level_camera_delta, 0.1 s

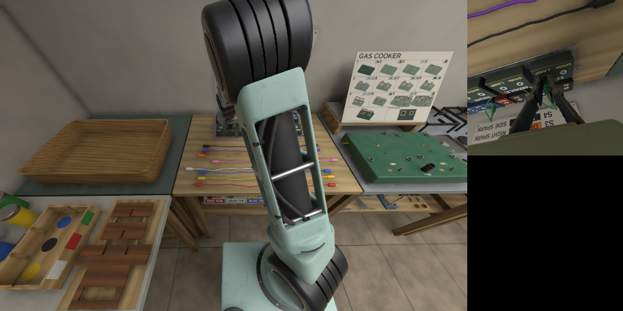R -18 500 631, 0 81 58, -100 -1 1, 12. Base. Camera 564, 0 76 65, 100 0 0

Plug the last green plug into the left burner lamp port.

R501502499500500500514 B500500500
